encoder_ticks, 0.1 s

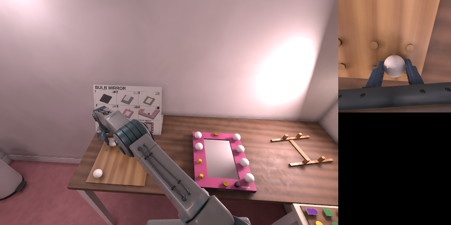R joints -44 74 -7 44 8 63 33, 590 464 34, 0 0 -100, -8 100 0, 41. Torso joints 524. Base. Camera 7 148 782, 75 -2 -67, -2 -100 0
1551,2888,1968,2546,2135,2760,2429,41,524,0,0,2048

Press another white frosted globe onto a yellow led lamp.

1552,2862,1968,2587,2135,2744,2423,31,524,0,0,2048
